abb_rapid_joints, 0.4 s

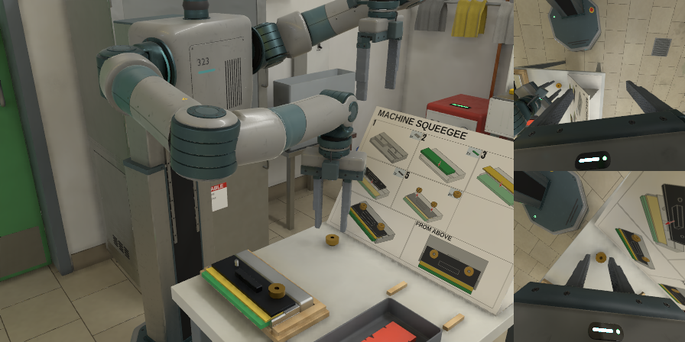R joints 86 23 -93 116 -96 87 -20, 496 -38 51, 0 0 -100, 92 39 0, 44. L joints 118 46 -91 124 -63 95 -101, 452 205 296, 0 0 -100, 0 100 0, 128. Torso joints 726. Base. Camera 1005 -836 579, -62 68 -39, 75 67 -2
T_ROB_R: MoveAbsJ [86.3,22.7,-93.5,115.7,-95.7,87.3,-19.6], vmax, fine, tool0;
T_ROB_R: g_MoveTo 43.9;
T_ROB_L: MoveAbsJ [118.0,46.2,-90.6,123.8,-63.1,95.3,-101.2], vmax, fine, tool0;
T_ROB_L: g_MoveTo 128.0;
Set_torso [725.7];
Set_base [0.0,0.0,0.0];

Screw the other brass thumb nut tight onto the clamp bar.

T_ROB_R: MoveAbsJ [83.8,22.8,-94.9,114.1,-98.5,85.7,-20.1], vmax, fine, tool0;
Set_base [0.1,0.1,0.0];
